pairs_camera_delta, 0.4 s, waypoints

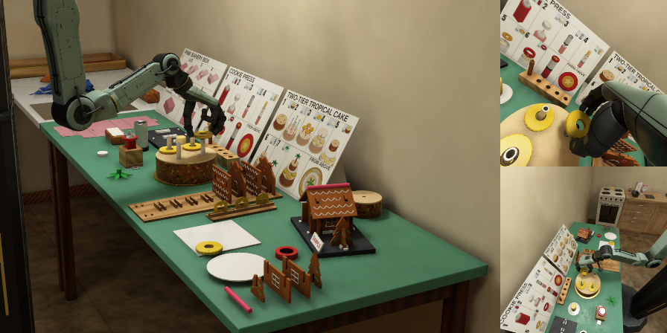R -153 -116 2541, 0 95 32, 91 -13 39, 60, tips 19 15 148, 31 95 150, 9 95 150, -13 51 68. Base. Camera 855, 0 -95 -32

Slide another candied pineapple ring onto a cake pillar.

position x=+0 y=+40 z=+13 rotation rx=+0.0 ry=+0.0 rz=+0.1 grip=-15 thumb thumb_x=+1 thumb_y=+10 thumb_z=-1 index index_x=+0 index_y=-5 index_z=-1 middle middle_x=+0 middle_y=-5 middle_z=-1 ring ring_x=+0 ring_y=-1 ring_z=+0
